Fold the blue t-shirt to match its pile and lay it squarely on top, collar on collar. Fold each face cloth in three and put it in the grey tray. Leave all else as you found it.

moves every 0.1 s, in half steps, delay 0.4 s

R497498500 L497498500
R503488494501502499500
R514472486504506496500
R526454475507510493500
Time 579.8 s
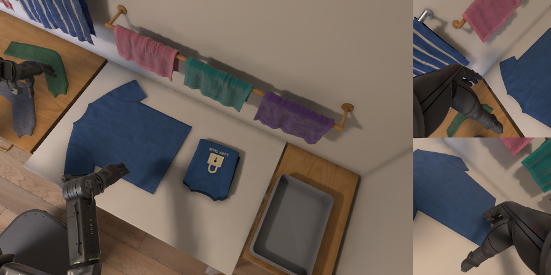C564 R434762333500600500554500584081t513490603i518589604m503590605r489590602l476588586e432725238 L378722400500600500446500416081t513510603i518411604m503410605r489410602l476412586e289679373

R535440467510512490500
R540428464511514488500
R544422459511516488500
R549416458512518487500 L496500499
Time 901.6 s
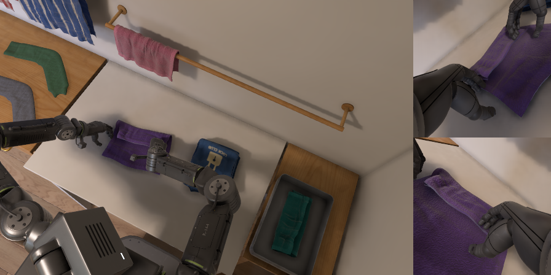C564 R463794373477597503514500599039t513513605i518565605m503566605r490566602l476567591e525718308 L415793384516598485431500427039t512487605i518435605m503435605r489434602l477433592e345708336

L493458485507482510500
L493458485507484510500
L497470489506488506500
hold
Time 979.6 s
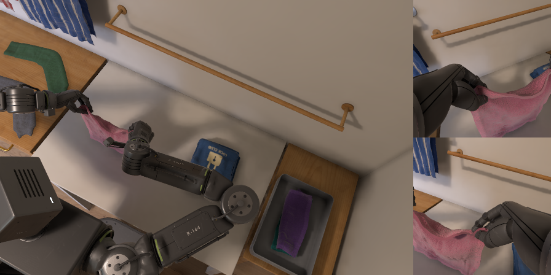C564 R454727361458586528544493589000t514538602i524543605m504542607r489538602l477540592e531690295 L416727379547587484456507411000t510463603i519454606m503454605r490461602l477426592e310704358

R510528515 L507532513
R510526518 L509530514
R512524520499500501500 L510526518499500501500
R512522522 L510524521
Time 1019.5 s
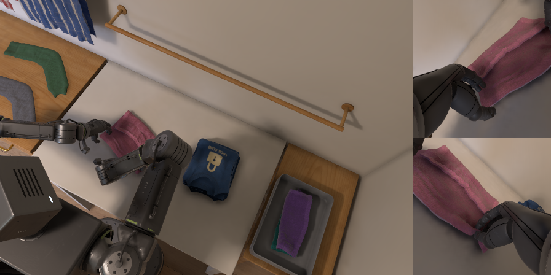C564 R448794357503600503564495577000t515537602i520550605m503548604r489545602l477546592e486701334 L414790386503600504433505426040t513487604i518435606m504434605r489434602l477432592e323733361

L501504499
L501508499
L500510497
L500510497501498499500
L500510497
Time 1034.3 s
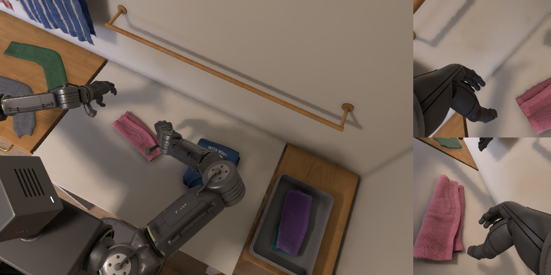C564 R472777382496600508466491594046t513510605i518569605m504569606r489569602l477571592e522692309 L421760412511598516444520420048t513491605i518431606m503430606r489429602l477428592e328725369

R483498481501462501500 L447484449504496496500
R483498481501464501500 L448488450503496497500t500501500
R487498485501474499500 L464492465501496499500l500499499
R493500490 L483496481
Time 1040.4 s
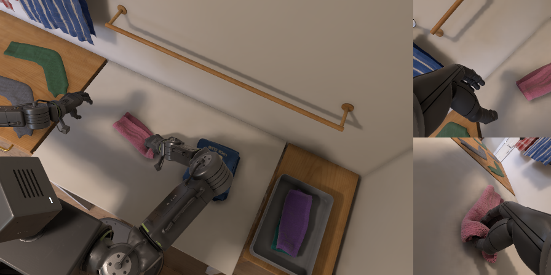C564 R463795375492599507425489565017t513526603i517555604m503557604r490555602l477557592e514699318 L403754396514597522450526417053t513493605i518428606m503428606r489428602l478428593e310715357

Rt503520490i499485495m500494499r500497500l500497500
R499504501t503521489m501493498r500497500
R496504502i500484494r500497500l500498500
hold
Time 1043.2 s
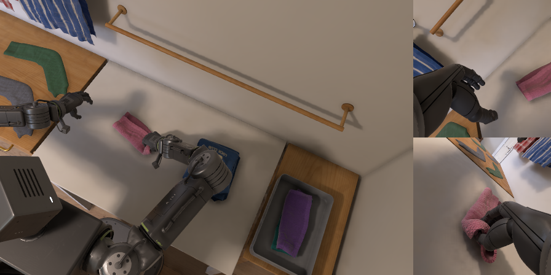C564 R461793377491599508425487565004t514535602i519552605m503552604r489548602l477549592e514698319 L403754396514597522450526417053t513493605i518428606m503428606r489428602l478428593e310715357

R494458503506500506500
R493458504506502506500
R493456504506502506500
R493456504506502506500
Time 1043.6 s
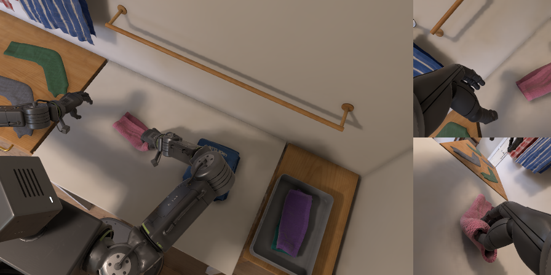C564 R460786378487599511426483565004t514535602i519552605m503552605r489548602l477548592e515695317 L403754396514597522450526417053t513493605i518428606m503428606r489428602l478428593e310714357

R493456504506500506500
R492456503506502508500
R492454503506502508500
R490452504507504507500
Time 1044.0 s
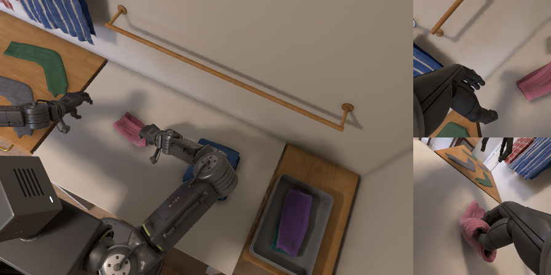C564 R459780379485598514427479565004t514536602i519552605m503552605r489547603l477548592e517692315 L403754396514597522450526417053t513493605i518428606m503428606r489428602l478428593e310714357

R490452504509504508500
R489452506509504508500
R489450506509504508500
R489450506507504507500
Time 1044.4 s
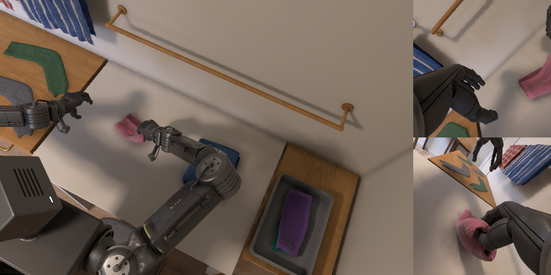C564 R457772380481597517429474565004t514536602i519553605m503552605r489547603l477548592e519689312 L403754396514597522450526417053t513493605i518428606m503428606r489428602l478428593e310714357

R490450504506504508500
R493450504507504510500
R494450503509504508500
R497450503509504508500
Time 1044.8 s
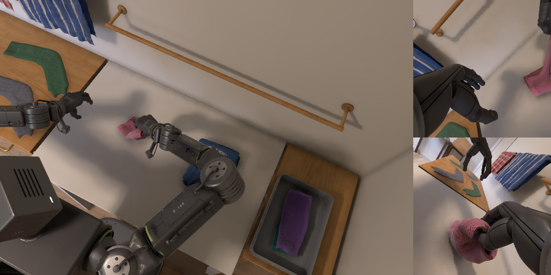C564 R455763382477595523432468566004t514536602i519553605m503553605r489547603l477548592e521688309 L403754396514597522450526417053t513493605i518428606m503428605r489428602l478428593e310714357

R501450501507506507500
R506450500507510507500
R511448500506514506500i498481492
R517448497507516504500m500491496
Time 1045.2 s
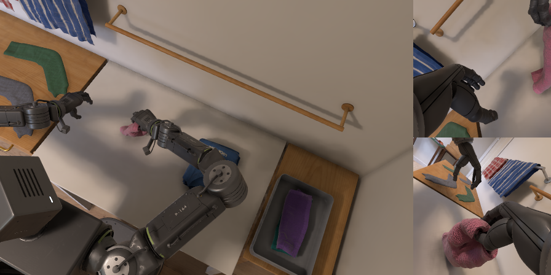C564 R453754383473592527435462566004t514536602i519553606m503553605r489547603l477548592e523687307 L403754396514597522450526417053t513493605i518428606m503428605r489428602l478428593e310714357

R523444497507518504500
R528444494507518504500
R534444494506518506500
R538446492504516504500
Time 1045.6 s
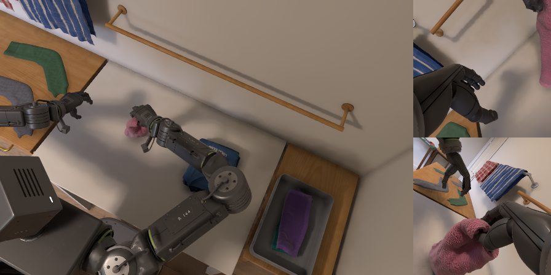C564 R454745384471590532440457568004t514536602i519553606m503553605r489547603l477548592e526686303 L403754396514597522450526417053t513493605i518428606m503428606r489428602l478428593e310714357

R541450489506516503500
R542454485506516503500
R544460484507518504500
R545464479506518506500
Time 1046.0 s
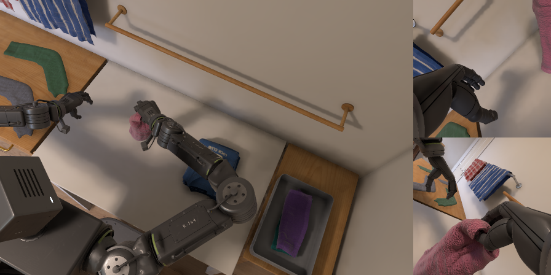C564 R459736384473588539449453572004t513536602i518553606m503553605r489547603l477548592e529687296 L403754396514597522450526417053t513493605i518428606m503428606r489428602l478428593e310714357

R536474482504514504500
R522484488
hold
hold
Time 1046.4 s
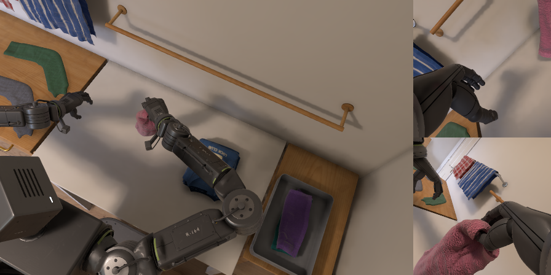C564 R466728382475586544457449575004t512536602i518553606m503553606r489547603l477548592e533686288 L403754396514597522450526417053t513493605i518428606m503428605r489428602l478428593e310714357

hold
hold
hold
hold
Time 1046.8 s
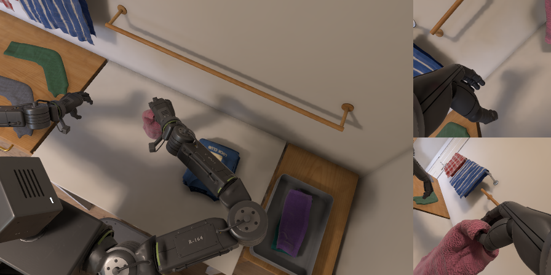C564 R471724380476585547463447576004t512537602i518553606m503553606r489547603l477548592e535687283 L403754396514597522450526417053t513493605i518428606m503428605r489428602l478428593e310714357

hold
hold
hold
hold
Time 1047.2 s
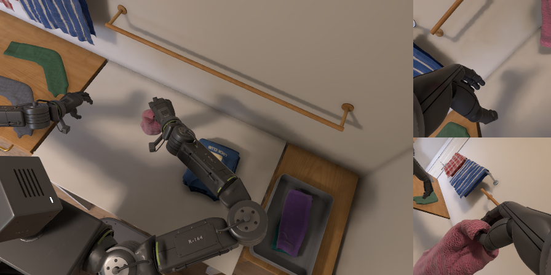C564 R471724380477585547463447576004t512536602i518553606m503553606r489547603l477548592e535687283 L403754396514597522450526417053t513493605i518428606m503428605r489428602l478428593e310714357

hold
hold
hold
hold
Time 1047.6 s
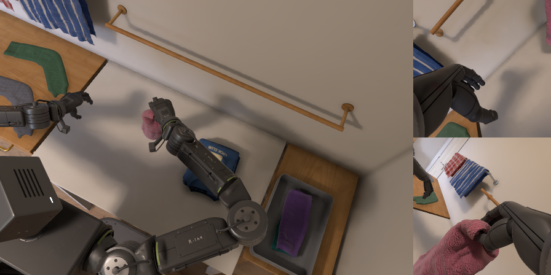C564 R471724380477585547463447576004t512536602i518553606m503553606r489547603l477548592e535687283 L403754396514597522450526417053t513493605i518428606m503428606r489428602l478428593e310714357

R518490487501510499500
R536480477501520499500
R557476466500524500500
R568476460500524500500
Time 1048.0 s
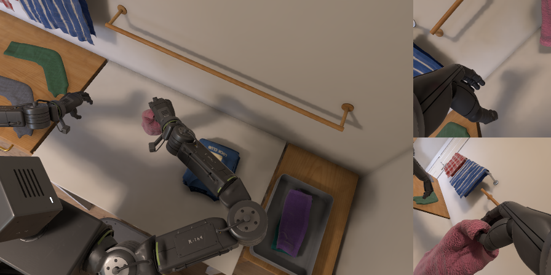C564 R471724380477585547463447576004t512536602i518553606m503553606r489547603l477548592e535687283 L403754396514597522450526417053t513493605i518428606m503428605r489428602l478428593e310714357

R578480456500524500500e510496426
R587482453500526500500
R592482450497526500500
R598484447497524500500
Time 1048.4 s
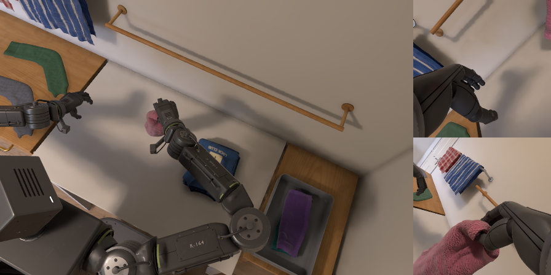C564 R475723378480585549468447579004t512536602i518553606m503553606r489547603l477548592e536688278 L403754396514597522450526417053t513493605i518428606m503428606r489428602l478428593e310714357

R602484446497524500500
R605486446499524499500
R605486446499526499500
R605488446499526499500
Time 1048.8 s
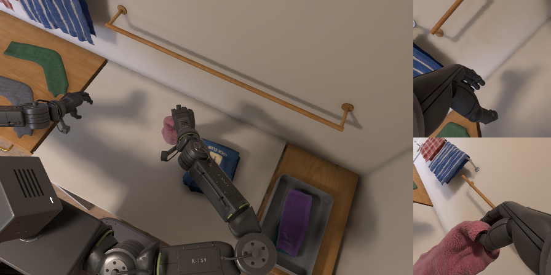C564 R491719370488585551482448583004t511536602i518553606m503553606r489548603l477548592e538688263 L403754396514597522450526417053t513493605i518428606m503428606r489428602l478428593e310714357

R604490444499526501500
R602492446500524500500
R598494447499524499500t506523488
R592496450499524499500
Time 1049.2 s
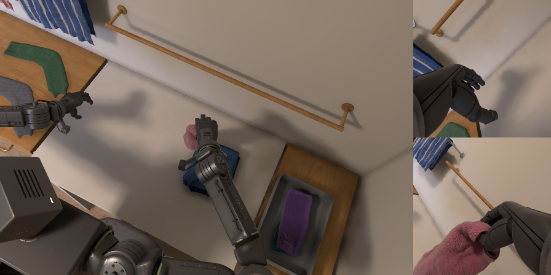C564 R507717362495586551492448585004t511536602i518553605m503554606r489548603l477548592e538692248 L403754396514597522450526417053t513493605i518428606m503428606r489428602l478428593e310714357

R588498454497520500500
R587498456497516500500i499481493
R585498457497512500500m501489496
R584498459497512500500t506524487l500499500e490518479
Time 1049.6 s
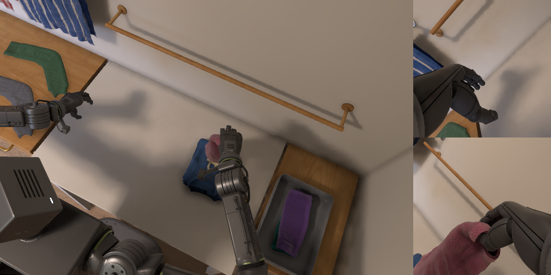C564 R528715352503586551506449586004t510536602i518552605m503554606r489548603l477548592e535699236 L403754396514597522450526417053t513493605i518428606m503428606r489428602l478428593e310714357

R584498461497512500500r500497499e491514489
R584498464497512500500m501489495e494514492
R583498466497510500500
R583500466497510500500i496482492r501497499
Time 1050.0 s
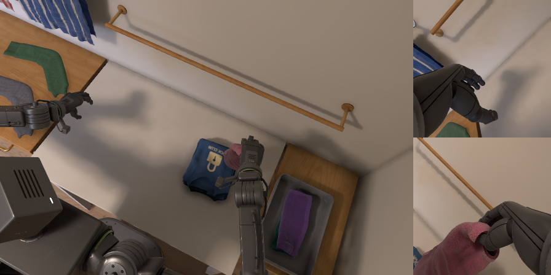C564 R543715344508587549515450585004t511536602i520551606m503554606r489548603l477548592e532703229 L403754396514597522450526417053t513493605i518428606m503428606r489428602l478428593e310715357

R584500467497510500500
R584502470497512500500t506525487
R583502471497512500500
R583502471497512500500
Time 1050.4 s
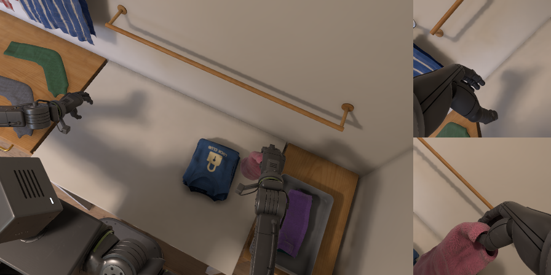C564 R557715339511588547521452585004t511536602i520551606m503553606r489548603l477547592e531705227 L404754396514597522450526417053t513493605i518428606m503428605r489428602l478428593e310715357

R581502473497510500500
R581504473497510500500
R582504476497512500500
R582504476497512500500
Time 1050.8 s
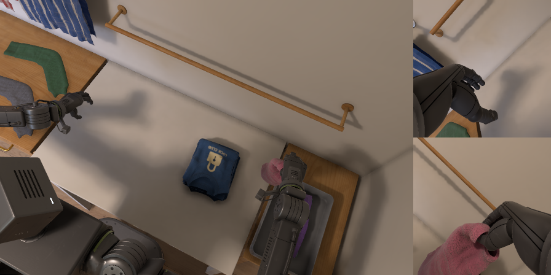C564 R574716333513589545527454584004t508535602i513551605m503553606r489548603l477547592e532704228 L404754396514597522450526417053t513493605i518428606m503428605r489428602l478428593e310715357

R580506477497512500500
R580508477499512499500
R579508479499512499500t508526486
R575508480499510499500
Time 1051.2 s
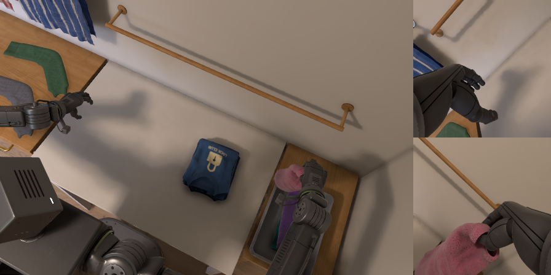C564 R587717329515589542531455584004t508535602i513551605m503553606r489548603l477547592e533702231 L404754396514597522450526417053t513493605i518428606m503428606r489428602l478428593e310715357

R552506486499508499500
hold
R506498497499502499500
R497496497
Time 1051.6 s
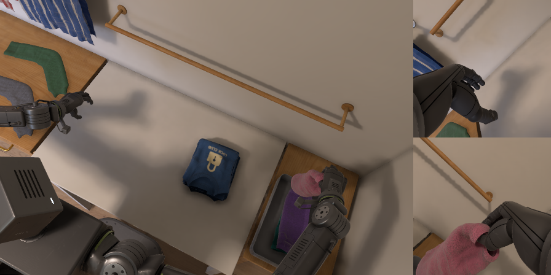C564 R603718324517590540538457582004t508535602i514550605m503553606r489548603l477547592e535699236 L404754396514597522450526417053t513493605i518428606m503428605r489428602l478428593e310715357

R496496499
hold
hold
hold
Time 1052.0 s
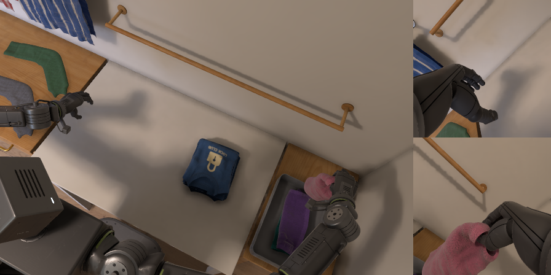C564 R610719323519590539540457581004t508535602i514550605m503553606r489548603l477547592e536697240 L404754396513597522450526417053t513493605i518428606m503428605r489428602l478428593e310715357

hold
hold
hold
hold
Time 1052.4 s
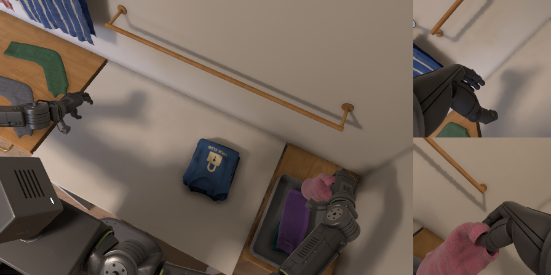C564 R610719323519590538540457581004t508535602i514550605m503553606r489548603l477547592e536697240 L404754396514597522450526417053t513493605i518428606m503428606r489428602l478428593e310715357

hold
hold
hold
hold
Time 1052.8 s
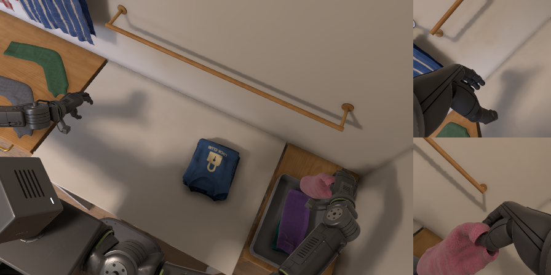C564 R610719323519590538540457581004t508535602i514550605m503553606r489548603l477547592e536697240 L404754396514597522450526417053t513493605i518428606m503428606r489428602l478428593e310715357

hold
hold
hold
hold
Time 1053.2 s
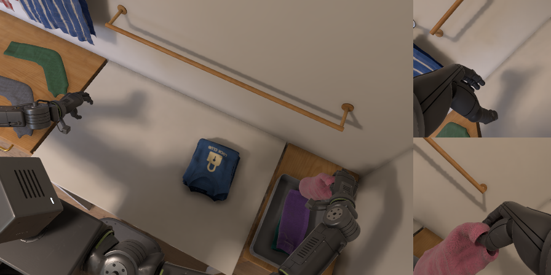C564 R610719323519590538540457581004t508535602i514550605m503553606r489548603l477547592e536697240 L404754396514597522450526417053t513493605i518428606m503428606r489428602l478428593e310715357

hold
hold
hold
hold
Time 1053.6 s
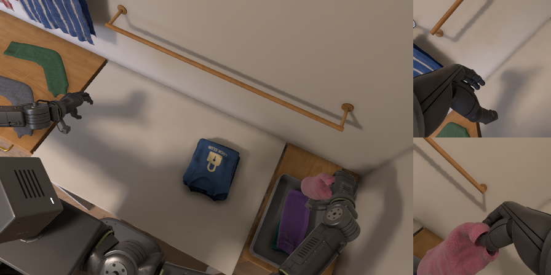C564 R610719323519590538540457581004t508535602i514550605m503553606r489548603l477547592e536697240 L404754396514597522450526417053t513493605i518428606m503428605r489428602l478428593e310715357

hold
hold
hold
hold
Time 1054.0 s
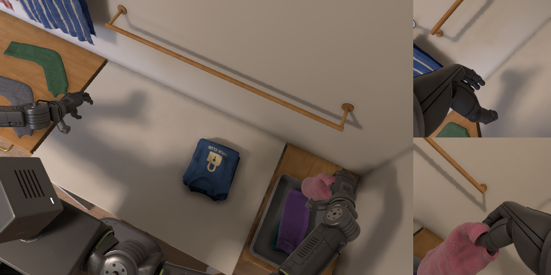C564 R610719323519590538540457581004t508535602i514550605m503553606r489548603l477547592e536697240 L404754396514597522450526417053t513493605i518428606m503428605r489428602l478428593e310715357

hold
hold
hold
hold
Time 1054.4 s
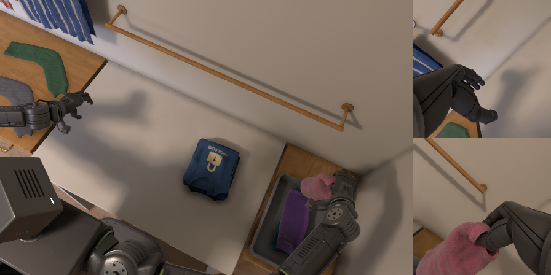C564 R610719323519590538540457581004t508535602i514550605m503553606r489548603l477547592e536697240 L404754396514597522450526417053t513493605i518428606m503428606r489428602l478428593e310715357

hold
hold
hold
hold
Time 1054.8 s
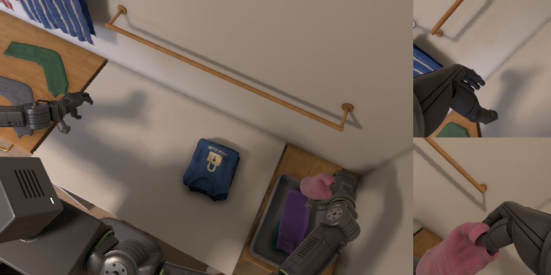C564 R610719323519590538540457581004t508535602i514550605m503553606r489548603l477547592e536697240 L404754396514597522450526417053t513493605i518428606m503428606r489428602l478428593e310715357

hold
hold
hold
hold
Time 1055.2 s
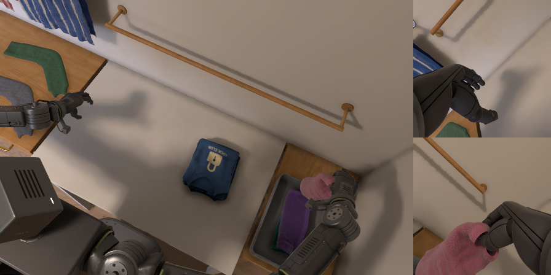C564 R610719323519590538540457581004t508535602i514550605m503553606r489548603l477547592e536697240 L404754396514597522450526417053t513493605i518428606m503428606r489428602l478428593e310715357

hold
hold
hold
hold
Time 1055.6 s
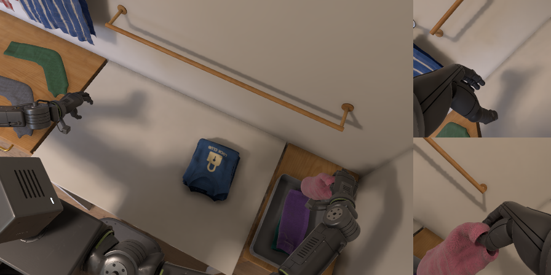C564 R610719323519590538540457581004t508535602i514550605m503553606r489548603l477547592e536697240 L404754396514597522450526417053t513493605i518428606m503428605r489428602l478428593e310715357

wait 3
R496516493
R495534487
R494548483
R494548483500500500500
R494546486
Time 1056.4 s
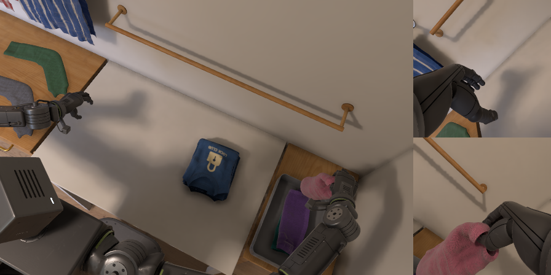C564 R610719323519590538540457581004t508535602i514550605m503553606r489548603l477547592e536697240 L404754396514597522450526417053t513493605i518428606m503428606r489428602l478428593e310715357

R494542489
R496538490
R496536493
R497532494499500499500
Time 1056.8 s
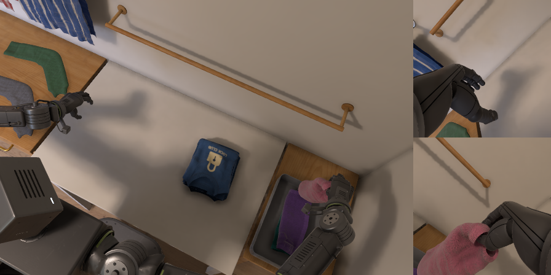C564 R609726321519590538540457581004t508535602i514550605m503553606r489548603l477547592e536699238 L404754396514597522450526417053t513493605i518428606m503428606r489428602l478428593e310715357

R497530497
R499526499
R497524500
R497522500
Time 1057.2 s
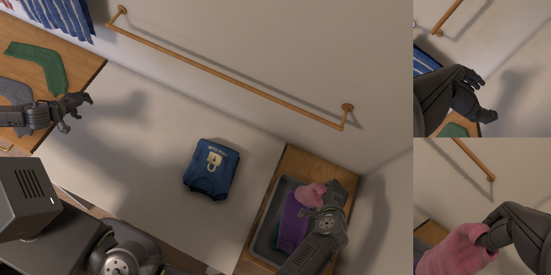C564 R609734319519591538540458581004t508535602i514550605m503553606r489548603l477547592e535701237 L404754396514597522450526417053t513493605i518428606m503428606r489428602l478428593e310715357

R497520500
R497518497
R494518494
R494518492
